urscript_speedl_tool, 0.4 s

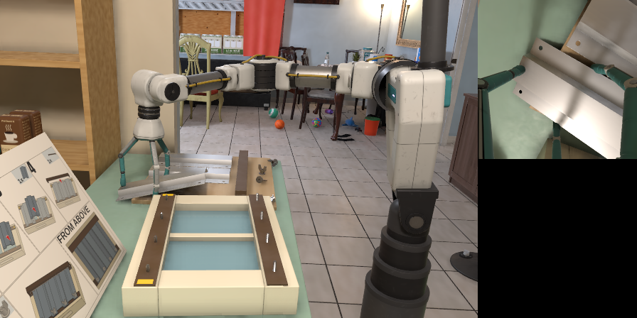R -247 456 1081, -4 100 0, 100 4 -4, 134, tips 0 -72 200, 65 35 200, -65 36 200. Base. Camera 483, 1 32 95, 100 -4 0

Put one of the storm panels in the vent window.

speedl(in_tool([-0.007, 0.000, -0.076, 0.53, 0.00, 0.00]), a=5)
rq_move(89)
set_thumb([0.000, 0.004, -0.002])
set_index([-0.004, -0.002, 0.000])
set_middle([0.001, -0.002, 0.000])
set_base([0.000, 0.000, 0.000])
